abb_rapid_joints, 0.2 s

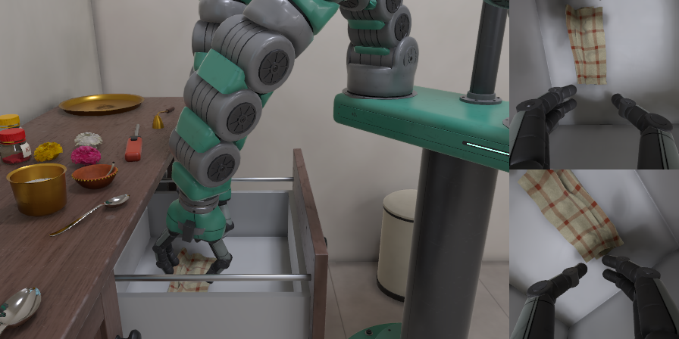R joints -9 18 7 28 132 -4 -64, 579 -181 632, 9 -2 -100, 28 -96 4, 21, tips 0 -18 144, 12 19 146, -12 20 146. L joints 4 22 -16 16 41 15 -51, 690 -42 668, 0 -30 -95, -67 71 -22, 50, tips 0 34 146, 12 -33 147, -12 -33 147. Camera 982 582 1102, -53 -77 -35, -82 57 -1
T_ROB_R: MoveAbsJ [-8.7,17.5,7.3,28.0,132.3,-4.3,-63.5], vmax, fine, tool0;
T_ROB_R: g_MoveTo 20.8;
T_ROB_R: Set_thumb [0.0,-18.3,144.1];
T_ROB_R: Set_index [11.5,19.3,145.9];
T_ROB_R: Set_middle [-11.5,19.9,145.7];
T_ROB_L: MoveAbsJ [4.1,21.9,-15.6,16.2,40.7,15.3,-51.3], vmax, fine, tool0;
T_ROB_L: g_MoveTo 50.2;
T_ROB_L: Set_thumb [0.0,34.1,145.7];
T_ROB_L: Set_index [11.5,-33.1,146.6];
T_ROB_L: Set_middle [-11.5,-33.4,146.8];

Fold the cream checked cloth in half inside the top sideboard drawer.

T_ROB_R: MoveAbsJ [-10.2,18.1,8.7,27.1,139.4,-5.5,-62.8], vmax, fine, tool0;
T_ROB_R: g_MoveTo 24.8;
T_ROB_R: Set_thumb [0.0,-21.8,145.2];
T_ROB_R: Set_index [11.5,20.2,146.4];
T_ROB_R: Set_middle [-11.5,20.2,146.2];
T_ROB_L: g_MoveTo 49.8;
T_ROB_L: Set_thumb [0.0,33.9,145.6];
T_ROB_L: Set_index [11.5,-32.9,146.6];
T_ROB_L: Set_middle [-11.5,-33.3,146.8];
